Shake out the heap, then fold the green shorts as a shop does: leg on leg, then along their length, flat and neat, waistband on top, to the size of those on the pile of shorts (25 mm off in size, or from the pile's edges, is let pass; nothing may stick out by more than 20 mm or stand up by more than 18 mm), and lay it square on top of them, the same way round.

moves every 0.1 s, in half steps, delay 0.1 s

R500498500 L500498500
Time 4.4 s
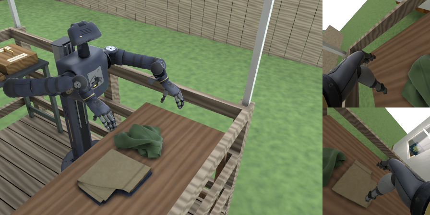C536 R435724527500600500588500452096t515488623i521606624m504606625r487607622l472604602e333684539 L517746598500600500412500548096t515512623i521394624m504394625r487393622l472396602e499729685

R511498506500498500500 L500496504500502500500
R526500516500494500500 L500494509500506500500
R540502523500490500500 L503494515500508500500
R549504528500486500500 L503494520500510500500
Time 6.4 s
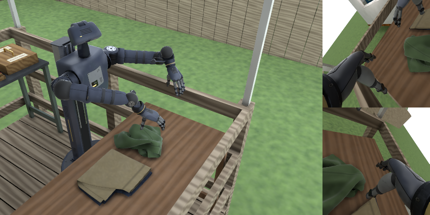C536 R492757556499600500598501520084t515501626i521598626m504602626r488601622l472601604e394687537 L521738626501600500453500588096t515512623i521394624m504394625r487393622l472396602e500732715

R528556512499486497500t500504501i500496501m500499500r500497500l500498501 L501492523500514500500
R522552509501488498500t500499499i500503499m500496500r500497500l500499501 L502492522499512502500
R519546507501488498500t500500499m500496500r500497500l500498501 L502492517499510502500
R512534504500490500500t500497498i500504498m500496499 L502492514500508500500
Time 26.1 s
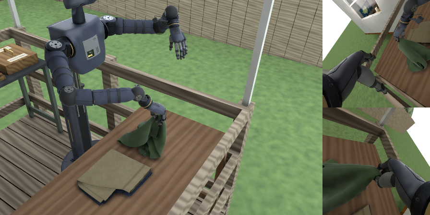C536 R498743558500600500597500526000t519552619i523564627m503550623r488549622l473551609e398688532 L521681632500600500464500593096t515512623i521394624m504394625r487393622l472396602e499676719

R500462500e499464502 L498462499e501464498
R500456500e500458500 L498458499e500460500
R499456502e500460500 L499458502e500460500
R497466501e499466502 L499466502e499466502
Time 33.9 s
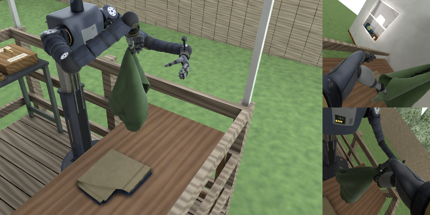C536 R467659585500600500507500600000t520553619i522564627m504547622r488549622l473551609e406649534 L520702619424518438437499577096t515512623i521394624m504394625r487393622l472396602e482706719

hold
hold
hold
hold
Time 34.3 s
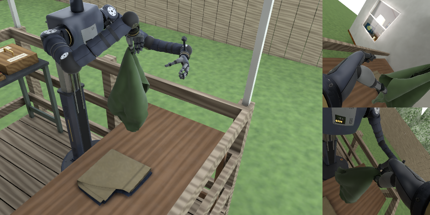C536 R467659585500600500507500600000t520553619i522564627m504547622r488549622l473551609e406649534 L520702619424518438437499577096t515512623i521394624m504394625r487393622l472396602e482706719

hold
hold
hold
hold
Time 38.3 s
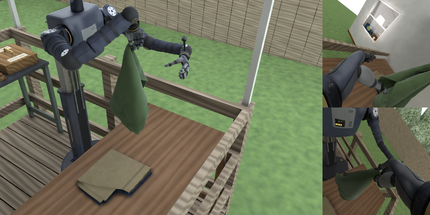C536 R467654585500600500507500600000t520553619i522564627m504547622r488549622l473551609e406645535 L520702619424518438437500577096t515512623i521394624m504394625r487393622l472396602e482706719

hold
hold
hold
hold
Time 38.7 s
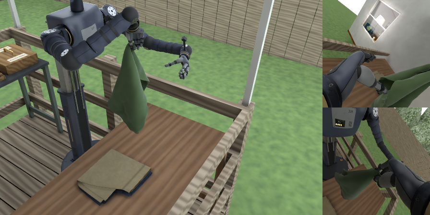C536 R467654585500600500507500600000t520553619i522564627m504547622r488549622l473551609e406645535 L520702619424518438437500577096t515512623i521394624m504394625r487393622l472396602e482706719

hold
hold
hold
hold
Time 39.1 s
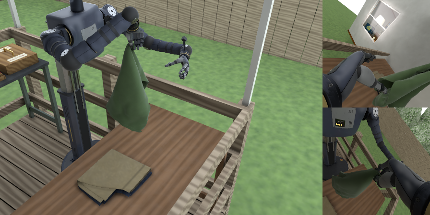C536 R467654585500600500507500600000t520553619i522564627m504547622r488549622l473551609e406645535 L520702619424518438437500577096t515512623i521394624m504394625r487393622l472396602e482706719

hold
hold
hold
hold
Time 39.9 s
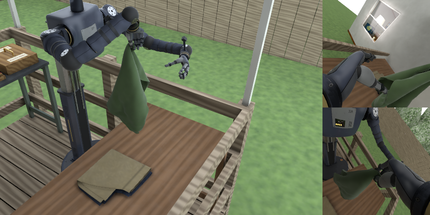C536 R467654585500600500507500600000t520553619i522564627m504547622r488549622l473551609e406645535 L520702619424518438437500577096t515512623i521394624m504394625r487393622l472396602e482706719

hold
hold
hold
hold
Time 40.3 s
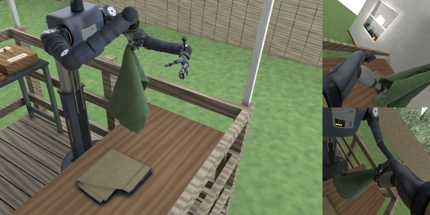C536 R467654585500600500507500600000t520553619i522564627m504547622r488549622l473551609e406645535 L520702619424518438437500577096t515512623i521394624m504394625r487393622l472396602e482706719

hold
hold
hold
hold
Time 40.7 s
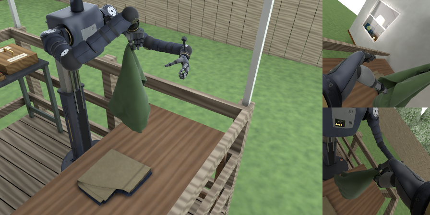C536 R467654585500600500507500600000t520553619i522564627m504547622r488549622l473551609e406645535 L520702619424518438437500577096t515512623i521394624m504394625r487393622l472396602e482706719

hold
hold
hold
hold
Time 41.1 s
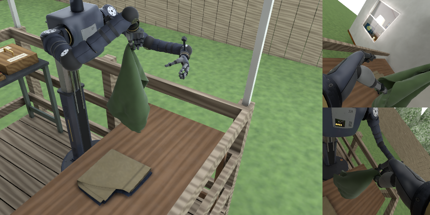C536 R467654585500600500507500600000t520553619i522564627m504547622r488549622l473551609e406645535 L520702619424518438437500577096t515512623i521394624m504394625r487393622l472396602e482706719

hold
hold
hold
hold
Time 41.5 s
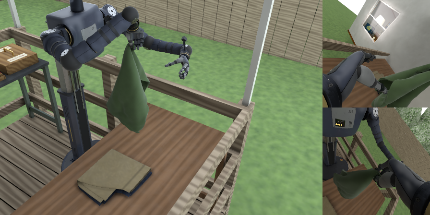C536 R467654585500600500507500600000t520553619i522564627m504547622r488549622l473551609e406645535 L520702619424518438437500577096t515512623i521394624m504394625r487393622l472396602e482706719

hold
hold
hold
hold
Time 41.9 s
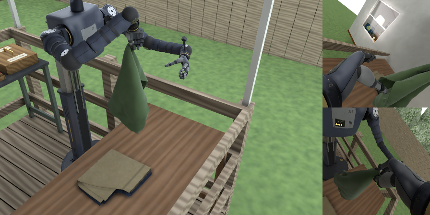C536 R467654585500600500507500600000t520553619i522564627m504547622r488549622l473551609e406645535 L520702619424518438437500577096t515512623i521394624m504394625r487393622l472396602e482706719

hold
hold
hold
hold
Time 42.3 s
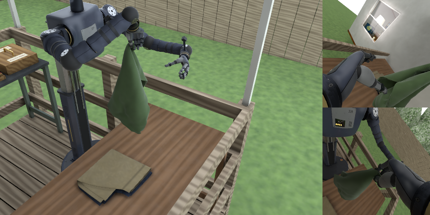C536 R467654585500600500507500600000t520553619i522564627m504547622r488549622l473551609e406645535 L520702619424518438437500577096t515512623i521394624m504394625r487393622l472396602e482706719

hold
hold
hold
hold
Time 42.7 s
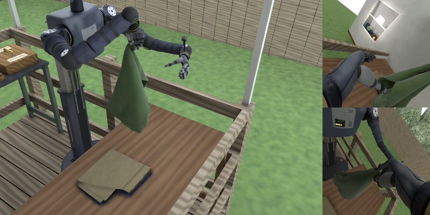C536 R467654585500600500507500600000t520553619i522564627m504547622r488549622l473551609e406645535 L520702619424518438437500577096t515512623i521394624m504394625r487393622l472396602e482706719

hold
hold
hold
hold
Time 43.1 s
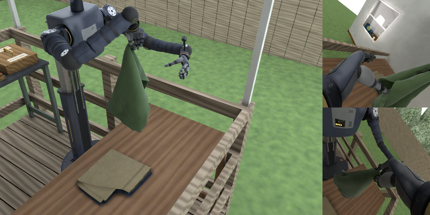C536 R467654585500600500507500600000t520553619i522564627m504547622r488549622l473551609e406645535 L520702619424518438437500577096t515512623i521394624m504394625r487393622l472396602e482706719

hold
hold
hold
hold
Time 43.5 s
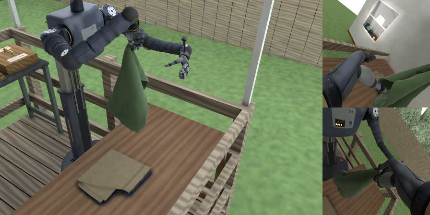C536 R467654585500600500507500600000t520553619i522564627m504547622r488549622l473551609e406645535 L520702619424518438437500577096t515512623i521394624m504394625r487393622l472396602e482706719

hold
hold
hold
hold
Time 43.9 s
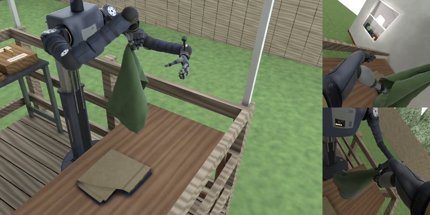C536 R467654585500600500507500600000t520553619i522564627m504547622r488549622l473551609e406645535 L520702619424518438437500577096t515512623i521394624m504394625r487393622l472396602e482706719

hold
hold
hold
hold
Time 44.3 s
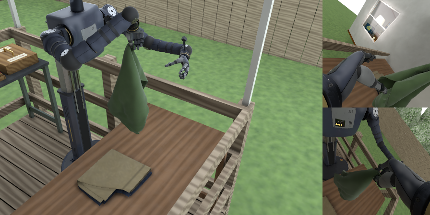C536 R467654585500600500507500600000t520553619i522564627m504547622r488549622l473551609e406645535 L520702619424518438437500577096t515512623i521394624m504394625r487393622l472396602e482706719

hold
hold
hold
hold
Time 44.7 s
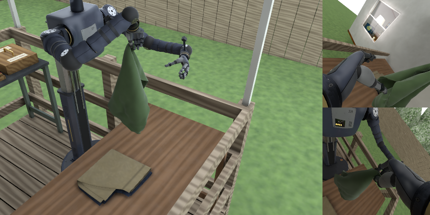C536 R467654585500600500507500600000t520553619i522564627m504547622r488549622l473551609e406645535 L520702619424518438437500577096t515512623i521394624m504394625r487393622l472396602e482706719

hold
hold
hold
hold
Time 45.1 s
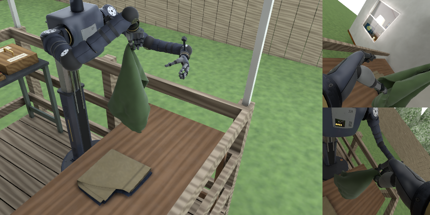C536 R467654585500600500507500600000t520553619i522564627m504547622r488549622l473551609e406645535 L520702619424518438437500577096t515512623i521394624m504394625r487393622l472396602e482706719

hold
hold
hold
hold
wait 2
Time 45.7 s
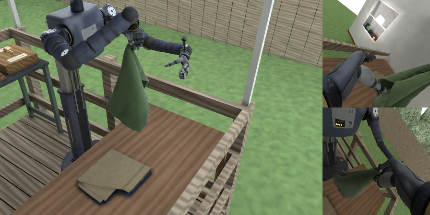C536 R467654585500600500507500600000t520553619i522564627m504547622r488549622l473551609e406645535 L520702619424518438437500577096t515512623i521394624m504394625r487393622l472396602e482706719

hold
hold
hold
hold
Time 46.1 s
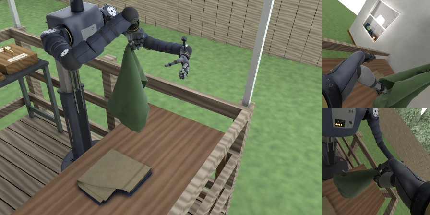C536 R467654585500600500507500600000t520553619i522564627m504547622r488549622l473551609e406645535 L520702619424518438437500577096t515512623i521394624m504394625r487393622l472396602e482706719

hold
hold
hold
hold
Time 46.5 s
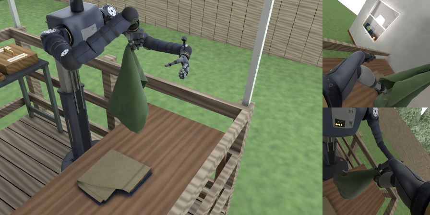C536 R467654585500600500507500600000t520553619i522564627m504547622r488549622l473551609e406645535 L520702619424518438437500577096t515512623i521394624m504394625r487393622l472396602e482706719

hold
hold
hold
hold
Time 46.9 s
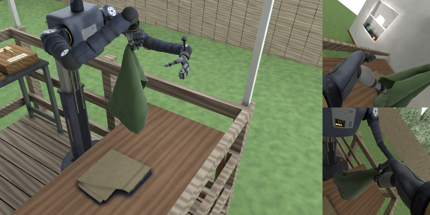C536 R467654585500600500507500600000t520553619i522564627m504547622r488549622l473551609e406645535 L520702619424518438437500577096t515512623i521394624m504394625r487393622l472396602e482706719

hold
hold
hold
hold
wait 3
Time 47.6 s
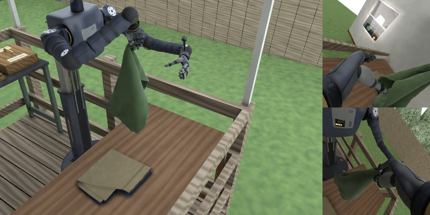C536 R467654585500600500507500600000t520553619i522564627m504547622r488549622l473551609e406645535 L520702619424518438437500577096t515512623i521394624m504394625r487393622l472396602e482706719

hold
hold
hold
hold
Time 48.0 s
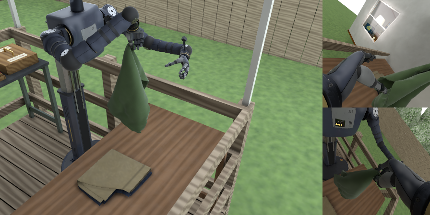C536 R467654585500600500507500600000t520553619i522564627m504547622r488549622l473551609e406645535 L520702619424518438437500577096t515512623i521394624m504394625r487393622l472396602e482706719

hold
hold
hold
hold
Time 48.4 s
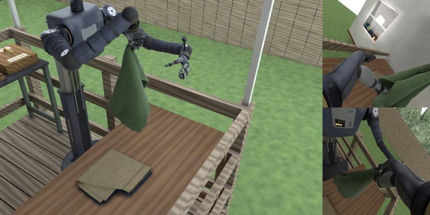C536 R467654585500600500507500600000t520553619i522564627m504547622r488549622l473551609e406645535 L520702619424518438437500577096t515512623i521394624m504394625r487393622l472396602e482706719

hold
hold
hold
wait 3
R498496499500502500500
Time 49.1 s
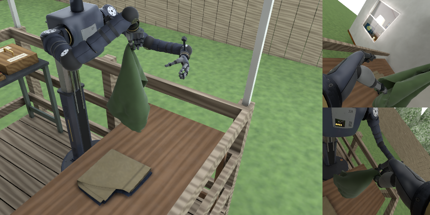C536 R467654585500600500507500600000t520553619i522564627m504547622r488549622l473551609e406645535 L520702619424518438437500577096t515512623i521394624m504394625r487393622l472396602e482706719

R499494497500504500500 L497498501
R499494497500504500500
R499494497500506500500 L496500500500498500500
R500492496500506500500
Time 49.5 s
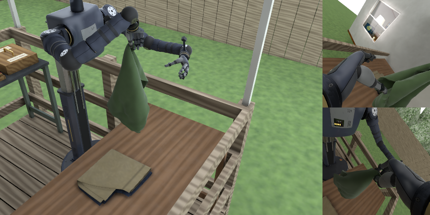C536 R467653584500600500510500600000t520553619i522564627m504547622r488549622l473551609e406645535 L520702619424518438437500577096t515512623i521394624m504394625r487393622l472396602e481706720

R500492496500508500500 L497500501501498498500
R498492495499510502500 L496500500
R498492495499510502500 L494500499502498501500
R498492495500510500500 L494500499502498501500
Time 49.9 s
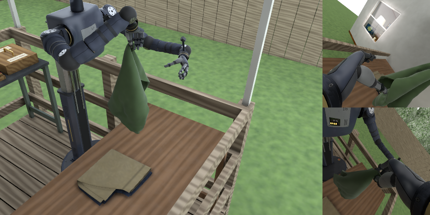C536 R467653583500600500516500599000t520553619i522564627m504547622r488549622l473551609e404645534 L519703619425518437436500576096t515512623i521394624m504394625r487393622l472396602e481707721

R499490493500510500500 L496502500501496498500
R500490491500512500500 L496502500
R500490491500514500500 L493500501501498498500
R498490490500516500500 L493500501501496498500
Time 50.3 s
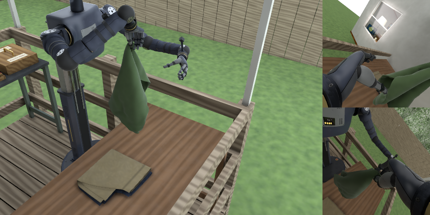C536 R467651581500600500525500597000t520553619i522564627m504547622r488549622l473551609e402644533 L518703619426519435434499575096t515512623i521394624m504394625r487393622l472396602e480707722

R498490490500516500500 L493502501501496498500
R498490490500516500500 L493502501501496498500
R498488490500516500500 L494504499503496499500
R499488488500518500500 L492504498502496501500
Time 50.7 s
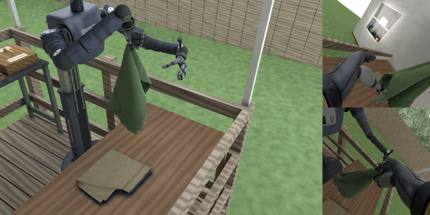C536 R467650579500600500537500593000t520552619i522564627m504547622r488549622l473551609e399643532 L517704619429521433432500573096t515512623i521394624m504394625r487393622l472396602e479708724

R499488488500518500500 L491502500500496500500
R499488488500518500500 L491502500501496498500
R498488487500520500500e477490492 L491502500501496498500
R498488487500520500500 L491504500503494499500
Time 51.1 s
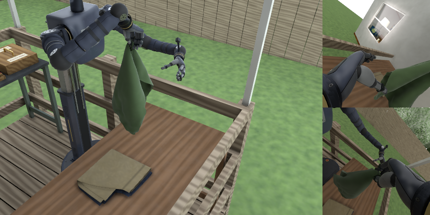C536 R467648576500600500549500587000t519552619i522564627m504547622r488549622l473551609e395642530 L515706618431522431429499571096t515512623i521394624m504394625r487393622l472396602e477709726

R498486486500520500500 L489502499503494499500
R500486487500522500500 L489504499501496498500
R500488487500522500500 L491504500501496498500
R500488487500522500500 L491504500501494498500
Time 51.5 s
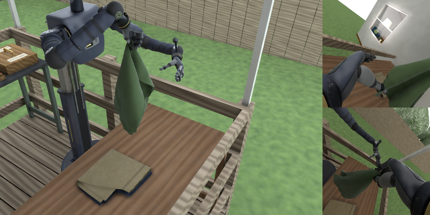C536 R467646573500600500563500578000t519552619i522564627m504547622r488549622l473551609e392640529 L513707618434524429427499568096t515512623i521394624m504394625r487393622l472396602e476710729

R498486486500522500500 L491502500501494498500
R498486486500522500500 L491504500503496499500
R498486486500522500500 L491504500503496499500
R500488487501522498500 L489504499502494496500
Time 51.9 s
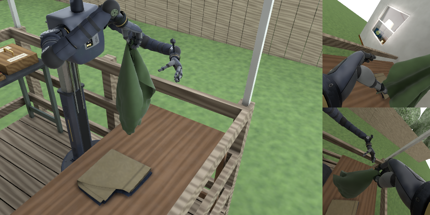C536 R467644570500600499575501566000t519553619i523564627m504547622r488549622l473551609e389639529 L512708618437525427424499565096t515512623i521394624m504394625r487393622l472396602e475710731

R500488487501522498500 L489504499501494498500
R498486486500522500500 L489504499501496498500
R498486486500522500500 L491504500501496498500
R498488487500522500500 L491504500503494499500
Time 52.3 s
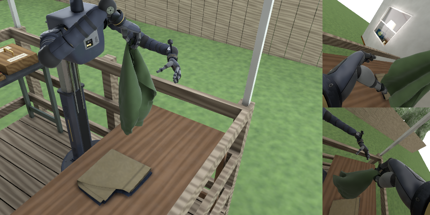C536 R467642567500600500585500553000t519553619i523564627m504547622r488549622l473551609e386638528 L510710617440527425422499562096t515512623i521394624m504394625r487393622l472396602e473710733

R498486486500522500500 L491502500503494499500
R500486487500520500500 L491502500501496498500
R499488488500520500500e488486501 L489504499501496498500
R498488487500520500500 L491506500503494499500
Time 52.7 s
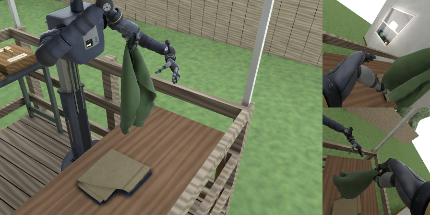C536 R467640564500600500592500539000t519553619i523564627m504547622r488549622l473551609e384635528 L508711617443529423419499559096t515512623i521394624m504394625r487393622l472396602e472710736

R498486487500520500500 L491502500
R499488488500520500500 L491502500501496498500
R499488488500518500500 L492502498501496498500
R499488488500518500500 L492502498501496498500
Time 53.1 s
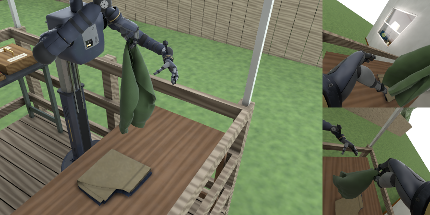C536 R467638561500600500597500524000t519553619i523564627m504547622r488549622l473551609e383634528 L506712617447530421417499556096t515512623i521394624m504394625r487393622l472396602e472709737

R499488488500518500500 L494502499501496498500e502492510
R498490490500516500500 L493504501503496499500e502492510
R500490491500516500500 L493502501501496498500e499496506
R500490491500516500500 L491502500501496498500e497500505
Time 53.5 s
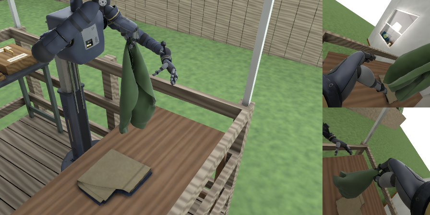C536 R467637558500600500599500511000t519553619i523564627m504547622r488549622l473551609e382632528 L505714616449532420415499553096t515512623i521394624m504394625r487393622l472396602e472708739

R500490491500514500500 L494500499
R500490491500512500500 L494502499502498501500
R499490493500512500500 L494502499502496501500
R498490495500512500500 L496502500501496498500
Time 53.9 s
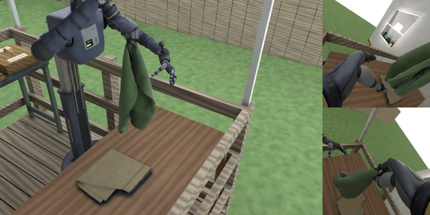C536 R467635556500600500600500501000t519553619i523564627m504547622r488549622l473551609e382631529 L504715616451533419414499551096t515512623i521394624m504394625r487393622l472396602e472708740

R498492495500510500500 L496500500
R500492496500508500500 L495500502501498498500
R500492496500508500500 L496500500
R500492496500508500500
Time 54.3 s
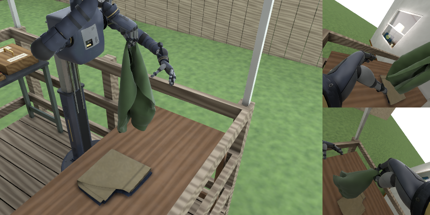C536 R467634555500600500600500494000t519553619i523564627m504547622r488549622l473551609e382630529 L503715616453534418413500550096t515512623i521394624m504394625r487393622l472396602e471708740

R499494497500506500500 L498500499500498500500
R499494497500504500500 L497500501
R498494499500504500500
R498494499 L497496501
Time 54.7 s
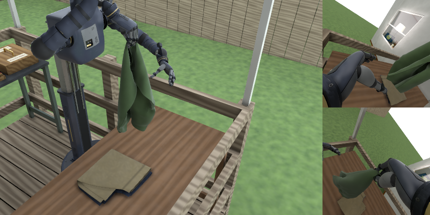C536 R467634554500600500599500489000t519553619i523564627m504548622r488549622l473551609e382629529 L502716616454534418413500549096t515512623i521394624m504394625r487393622l472396602e471708740

hold
hold
R500498500501502498500 L500498500
hold
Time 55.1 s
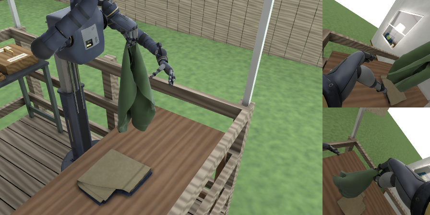C536 R467634554500600500599500488000t519553619i523564627m504548622r488549622l473551609e382630529 L502716616454534418413500549096t515512623i521394624m504394625r487393622l472396602e471708740

R499496502500500500500
hold
hold
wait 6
L491500491501502498500
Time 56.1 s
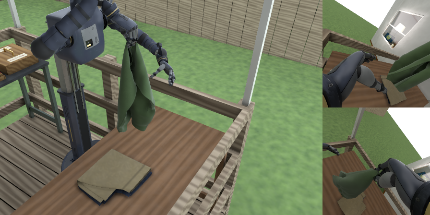C536 R467634554500600500599500488000t519553619i523564627m504548622r488549622l473551609e382630529 L502716616454534418413500549096t515512623i521394624m504394625r487393622l472396602e471708740

L482502482503504499500
R498496499 L478504473502506501500
L475506466501506498500
L470508462501508498500
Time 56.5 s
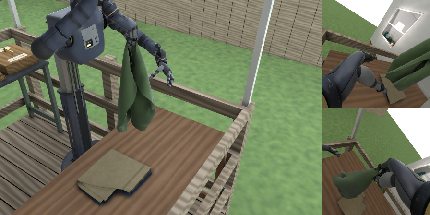C536 R467634554500600500599500488000t519553619i523564627m504548622r488549622l473551609e382630529 L499717611451535420414500552096t515512623i521394624m504394625r487393622l472396602e471711736

L467510460503510499500
L464512456504510497500
L463512454504510497500
L462512451
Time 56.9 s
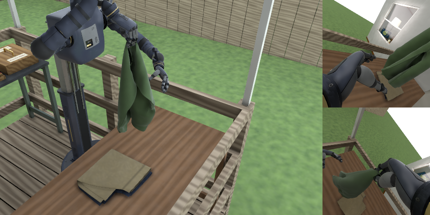C536 R467634554500600500599500488000t519553619i523564627m504548622r488549622l473551609e382630529 L491720602446537424418500558096t515512623i521394624m504394625r487393622l472396602e472714727

L461514453500504500500
L462514456
L468512458
L470512462
